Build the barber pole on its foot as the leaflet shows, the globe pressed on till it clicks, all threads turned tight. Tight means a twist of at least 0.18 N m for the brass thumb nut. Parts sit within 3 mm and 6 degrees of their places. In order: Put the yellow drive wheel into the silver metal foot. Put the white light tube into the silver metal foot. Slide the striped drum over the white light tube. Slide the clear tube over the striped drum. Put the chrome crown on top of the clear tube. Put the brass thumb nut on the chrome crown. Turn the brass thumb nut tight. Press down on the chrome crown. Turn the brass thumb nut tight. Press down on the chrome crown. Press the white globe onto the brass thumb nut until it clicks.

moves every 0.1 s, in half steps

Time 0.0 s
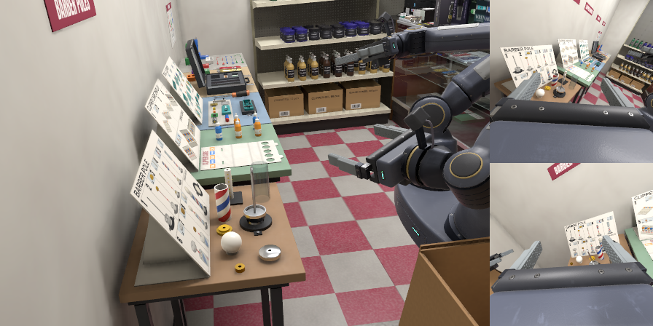C525 R567565549407507463467533589110e690555533 L546581434447507584582479553110e632527410

hold
B500496501
B501487502
B502474505
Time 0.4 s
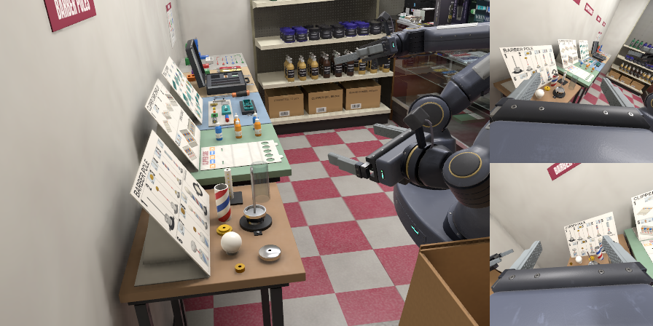C525 R567565551407507463467532589110e689555535 L546581436446507584582479554110e632527412

B502462507
B503451509
B504442510
B504437511
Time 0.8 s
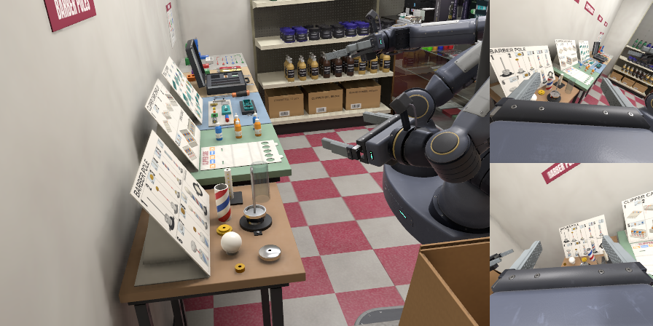C525 R563565571408507461465533588110e686555556 L546581456444507583580480556110e633527431

B504435512
L500500500 B504436512
B504442511
B503447509
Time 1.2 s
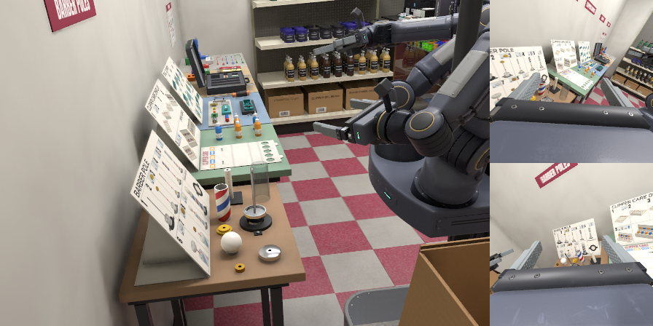C525 R558565593410507458462533587110e682555584 L545581477442507581578480559110e632527458

B503458507
B502468506
B501481504
hold
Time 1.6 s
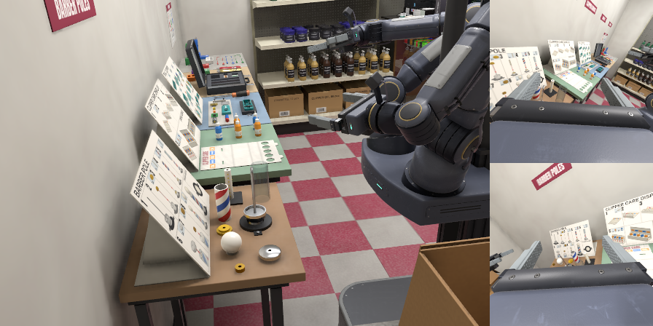C525 R555565606410507456460533586110e679555599 L544581490440507580577480560110e632527472

hold
hold
hold
hold
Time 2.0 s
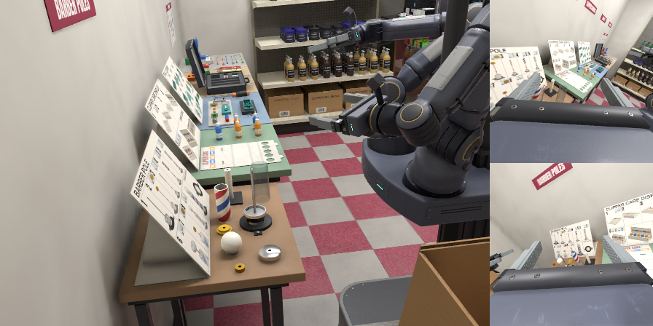C525 R556565605410507456460533586110e679555599 L544581489440507580577479560110e632527472

hold
hold
R478516488504494499496 L482522506495498497496
R457534476509488496490 L461546513487498493489
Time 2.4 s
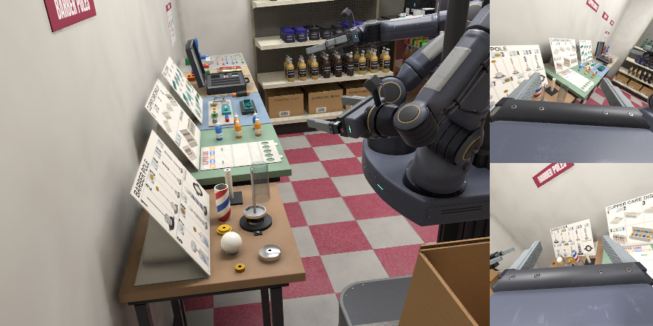C525 R554566604411508455459531586110e678553602 L543583489440509579577480561110e631527471

R434550468514484493500 L442566518482498489500
R424560459518480494488 L431578519479496486482
R421566456520478495500 L428584520477494486500
R421568456520478493494 L428586520477494486493
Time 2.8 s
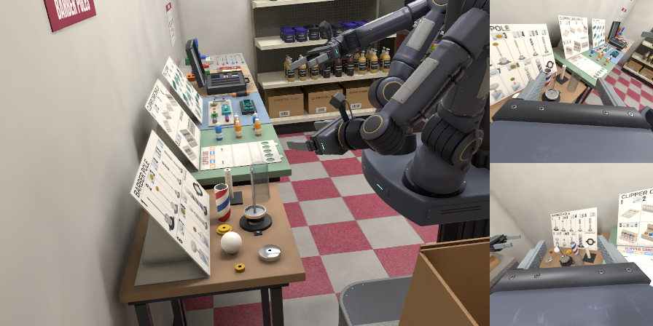C525 R537580595420519443446522582087e659541622 L527601494440528575573482566085e619529464

R423568457520478493500 L429586518477494484500
R423570457520478495493 L427586516477494486493
R426572460518480494500 L429586518477494486500
R426572460518480494495 L429586518477494486493
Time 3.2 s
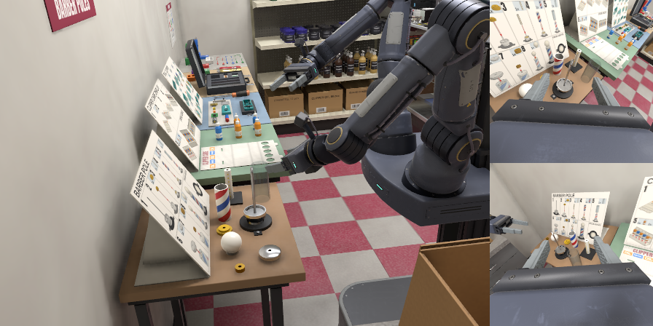C525 R520596585432531434435514574075e626530628 L512619498441546567569485571071e602534460

R428574460520478495500 L429584518475494485500
R429574463520478493494 L431584517475494485492
R429576463520478493500 L431584517477494486500
R433574464518478494495 L432582515477494486493
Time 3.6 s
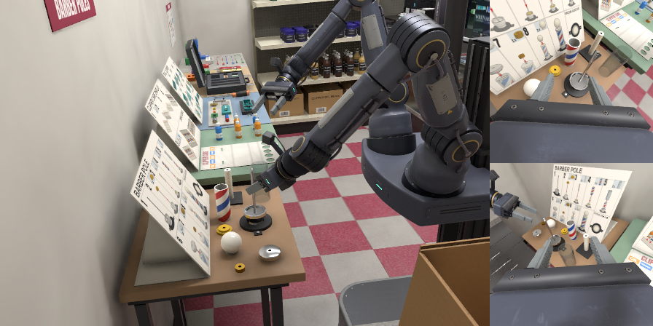C525 R504612577445545429423507564064e594529622 L496638502445563556565490575056e583542461

R434576462518478494500 L431582517477494486500
R435578464520478495494 L431582519477494486493
R435578466520478495500 L433582517477494486500
R435578466520480495495 L436578516476494488497
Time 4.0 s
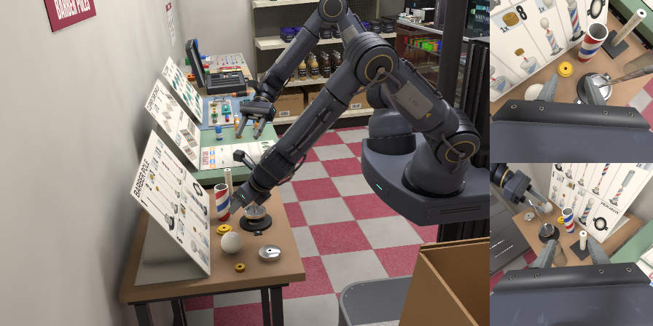C525 R491627570458556428415502552058e569537613 L483654505451575544562495578048e564551474

R436578467518480494500 L447562513482494491500
R440576468518480494500 L463544509487496493500
R453562475516484496500 L482522504493498496500
R466544481511488497500
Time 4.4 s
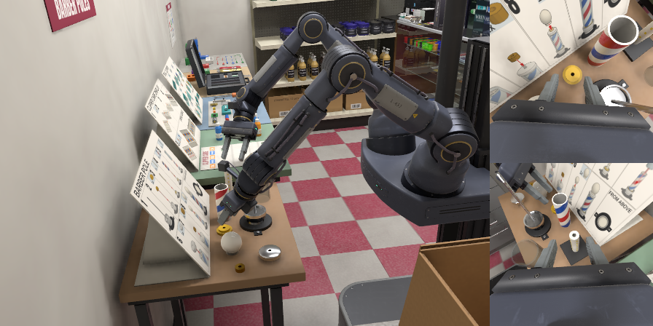C525 R477644563472567431408500538053e552549603 L474664507454582535560500580045e555558487

R486520492
R497506497502498501497
hold
hold
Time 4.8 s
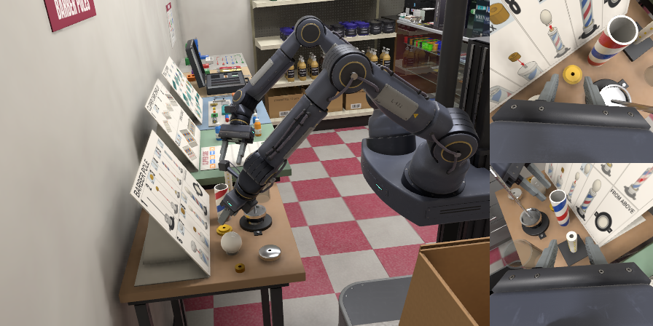C525 R476646562473568432407500536050e549552602 L475664507454582534560500580045e555558487

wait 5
R502496501 L502498499
hold
hold
hold
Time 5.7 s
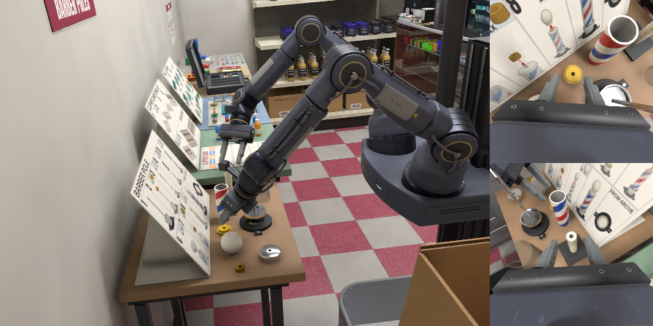C525 R476646562473568432407500537050e549552602 L475664507454582534560500580045e555558487

L494516509
L485536517
L482542520
L483536518
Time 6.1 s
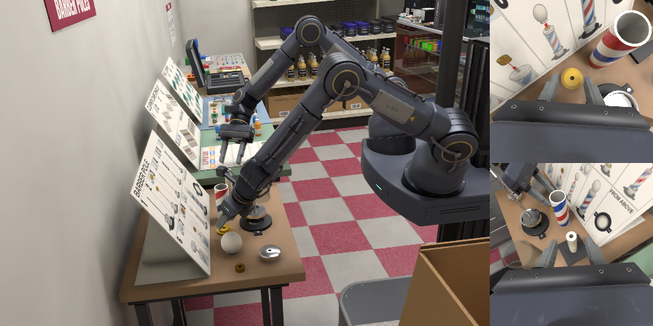C525 R476646562473568432407500537050e549552602 L472670510454582535560500580045e551563488

R504498501 L488528515
L493520511
L497508505
hold
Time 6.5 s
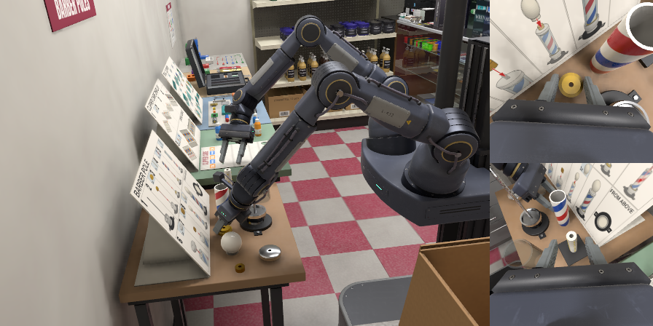C525 R476646562473568432407500537050e549552602 L469675512454582534560500580045e548567490

hold
L502498499500500500479
hold
hold
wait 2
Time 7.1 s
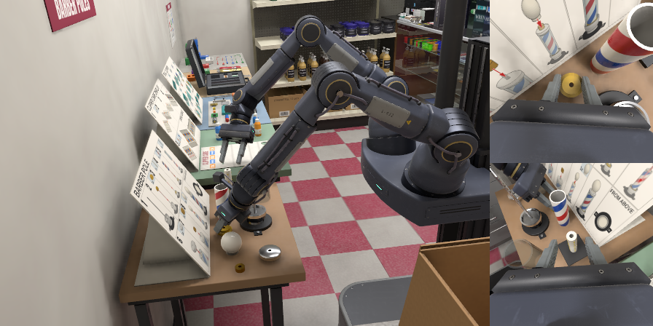C525 R476646562473568432407500537050e549552602 L469675512454582534560500580033e548567490

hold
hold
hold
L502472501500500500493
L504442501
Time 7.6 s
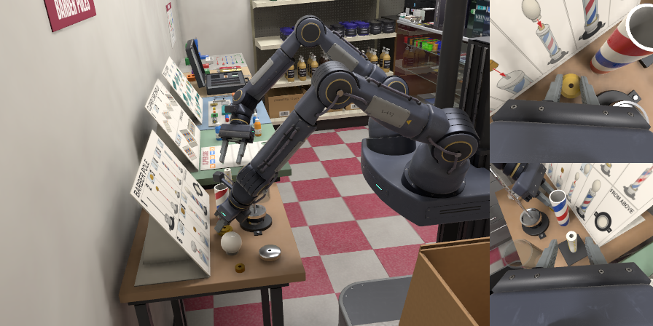C525 R476646562473568432407500537050e549552602 L470675512454582534560500580031e549566490

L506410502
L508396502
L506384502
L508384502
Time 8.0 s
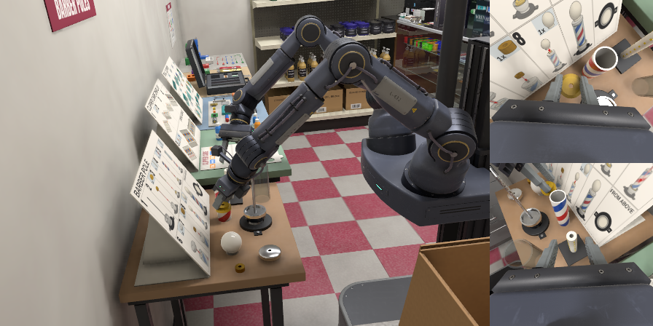C525 R476646562473568432407500537050e549552602 L470652513454582535560500580031e558553495

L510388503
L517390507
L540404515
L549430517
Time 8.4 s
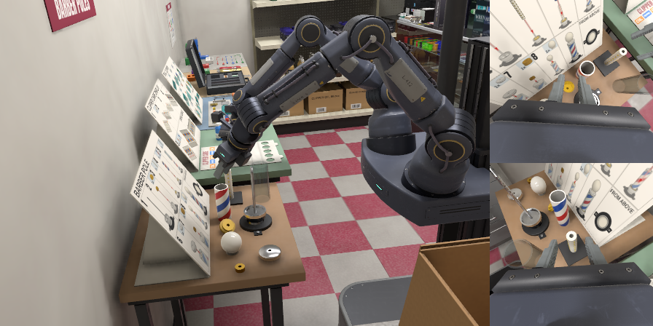C525 R476646562473568432407500537050e549552602 L475629514454582534560500580024e570541499

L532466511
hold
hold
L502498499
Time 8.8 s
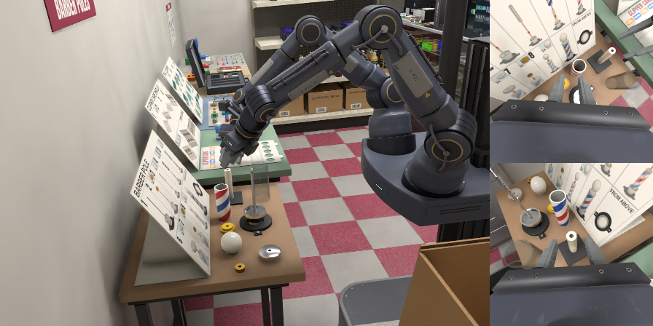C525 R476646562473568432407500537050e549552602 L478625516454582534560500580024e574538499

hold
L504498499500500500510
L512510485501502502500
L523524469501504502514
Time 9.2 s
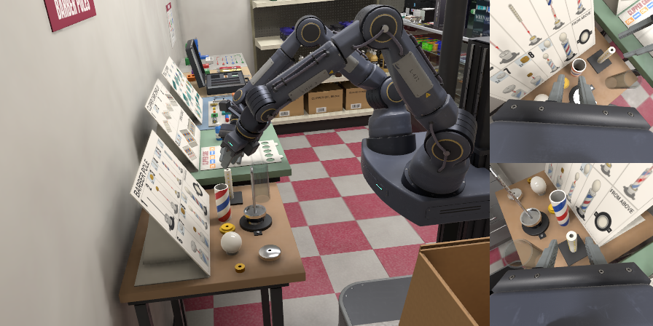C525 R476646563473568432407500537050e549552602 L479626515454582535560500580024e574538498

L519552468503506503500
L508580477505508505517
L495598486503508505500
L490600491503508505500
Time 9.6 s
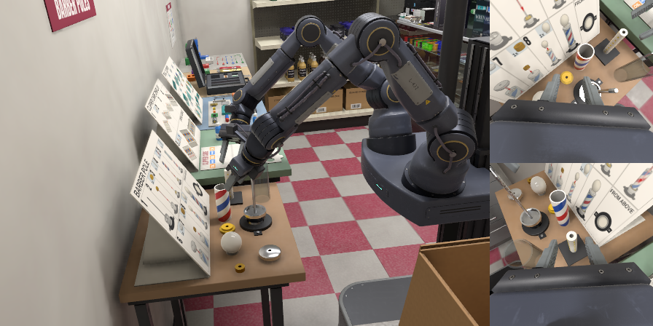C525 R476646562473568432407500537050e549552602 L481641510454580539564500577041e568543488

L490598497505508503500
L491594495505508503504
L491576495503506505500
L495554497
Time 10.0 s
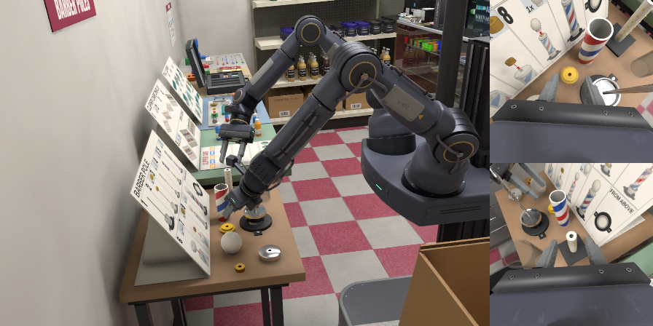C525 R476646562473568432407500537050e549552602 L478661509454577544569500573045e557557479

L498526499501502502500
L502508501
hold
hold
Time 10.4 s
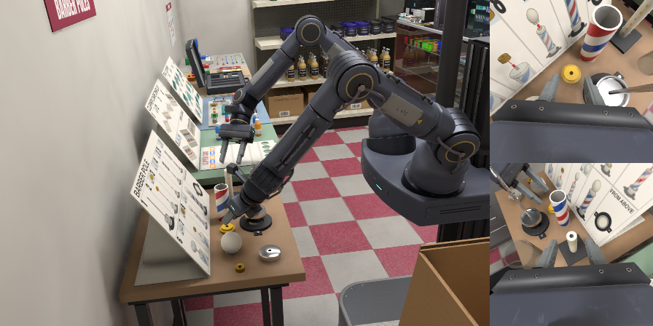C525 R476646562473568432407500537050e549552602 L478665508454577545569500572045e555560477

hold
hold
L491514510
L480530520
L477538525
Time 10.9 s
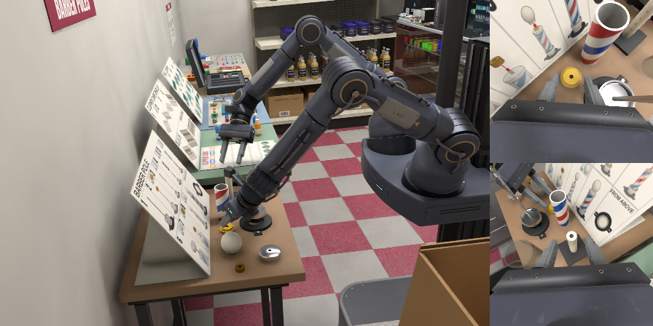C525 R476646562473568432407500537050e549552602 L475670511454577545569500572045e553563478

L482532522
L488524515
L491516510
hold
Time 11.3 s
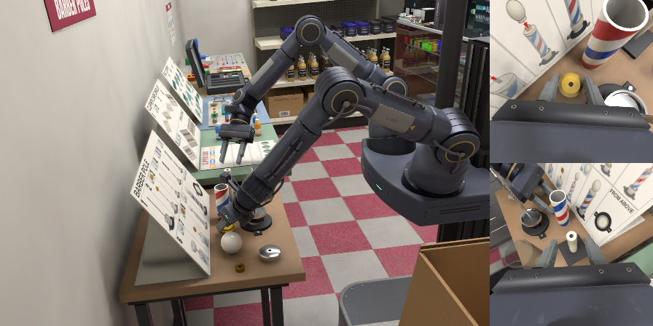C525 R476646562473568432407500537050e549552602 L472675514454577545569500572045e549569480

L499500502
hold
L502500499500500500479
L502500499
hold
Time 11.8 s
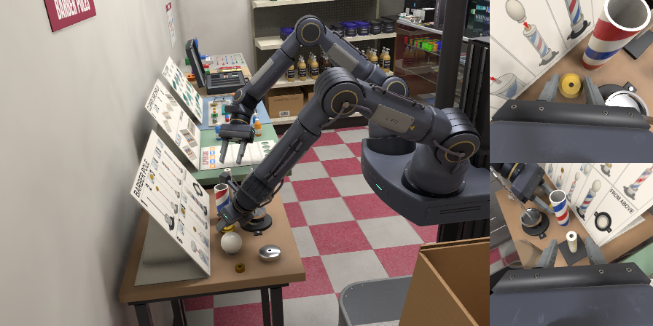C525 R476646562473568432407500537050e549552602 L472675514454577545569500572045e549569480

hold
hold
hold
hold
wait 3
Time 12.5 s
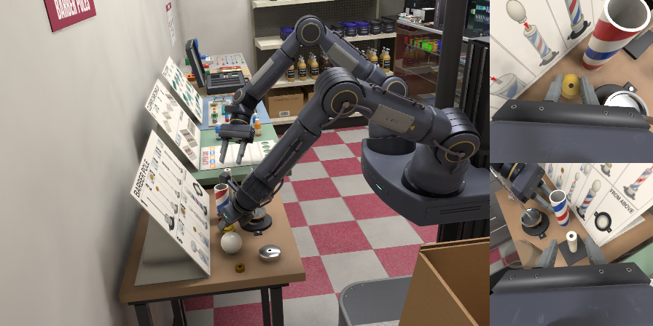C525 R476646562473568432407500537050e549552602 L472675514454577545569500572032e549569480

L502476501
L502448501
L502418501500502500500
L502404501500504500500
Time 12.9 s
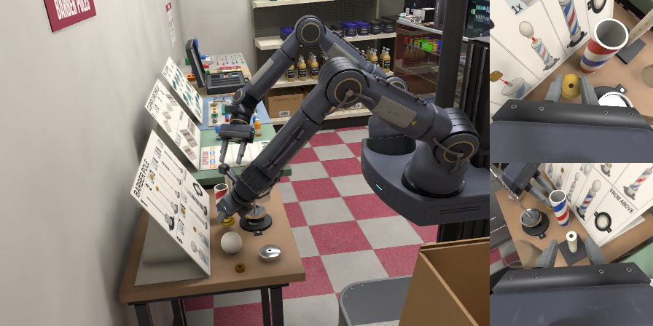C525 R476646562473568432407500537050e549552602 L472665514454576545570500572032e552562483

L502396501500506500500
L502394501500506500500
L502392501500504500500
L504394501500504500500
